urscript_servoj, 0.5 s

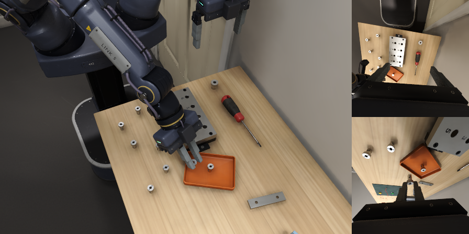R joints -30 62 -16 74 -23 17 23, 668 38 901, 56 18 -81, -31 95 0, 17. L joints -10 20 0 87 -20 78 16, 470 208 1088, 0 0 -100, 0 100 0, 110. Torso joints 521. Camera 947 -161 1567, -51 27 -81, 47 89 0
servoj([-0.5319, 1.0875, -0.2711, 1.2892, -0.3984, 0.3021, 0.3944]) # right
rq_move(217) # right
servoj([-0.1826, 0.3499, 0.0034, 1.5141, -0.3526, 1.3589, 0.2747]) # left
rq_move(0) # left
set_torso([0.521])

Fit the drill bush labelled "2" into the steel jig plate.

servoj([-0.9057, 1.0405, -0.4953, 1.6308, -0.3448, 0.1407, 0.6346]) # right
rq_move(255) # right
